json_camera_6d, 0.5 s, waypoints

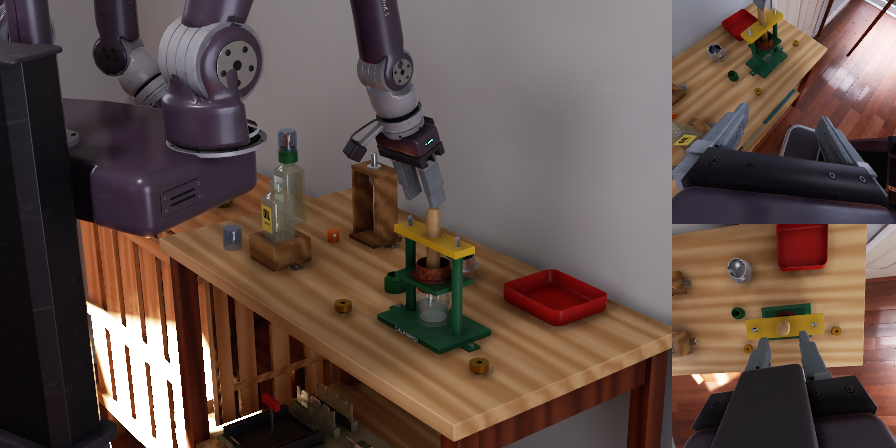R 136 -47 1722, 29 79 54, 64 26 -72, 42. L -190 -100 1753, 66 75 4, -40 40 -83, 94. Base. Camera 813, -3 -93 -36
{"right": {"position": [0.136, -0.047, 1.722], "rotation": [0.708, -0.560, 0.430, 0.643, 0.260, -0.720], "gripper": 0.042}, "left": {"position": [-0.190, -0.100, 1.753], "rotation": [0.634, -0.531, -0.562, -0.396, 0.401, -0.826], "gripper": 0.094}, "base": [0.000, 0.000, 0.000]}

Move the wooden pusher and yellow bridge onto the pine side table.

{"right": {"position": [0.154, -0.004, 1.753], "rotation": [0.708, -0.560, 0.430, 0.643, 0.260, -0.721], "gripper": 0.042}, "left": {"position": [-0.189, -0.100, 1.753], "rotation": [0.635, -0.530, -0.562, -0.396, 0.402, -0.826], "gripper": 0.094}, "base": [0.000, 0.000, 0.000]}
